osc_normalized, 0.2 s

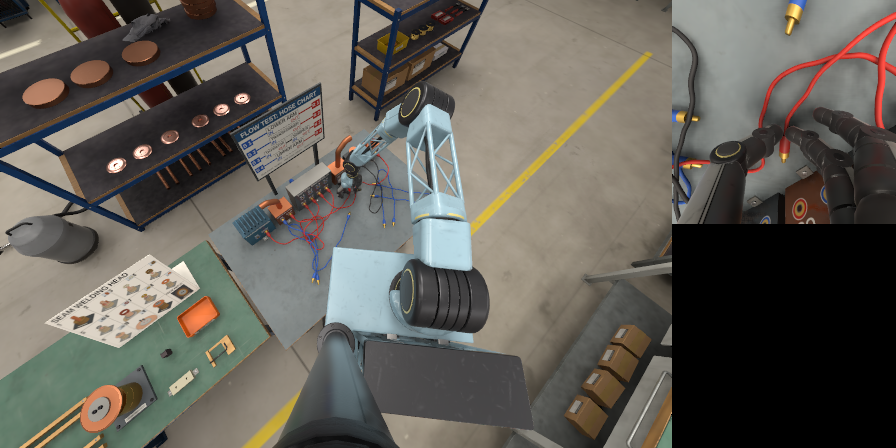R 684 191 32, 0 0 -100, -7 100 0, 2, tips 0 -14 178, 30 46 178, 0 12 179, -30 40 179. Base. Head 5 68. Camera -1 210 1181, 38 4 -92, 10 -100 0

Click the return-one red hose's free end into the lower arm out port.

[-0.040, -0.116, 0.037, 0.000, 0.000, 0.000, 1.00, 0.000, 0.008, -0.002, 0.000, 0.000, 0.000, 0.000, 0.000, 0.000, 0.000, 0.000, 0.000, 0.000, 0.000, 0.000, 0.000, 0.000]
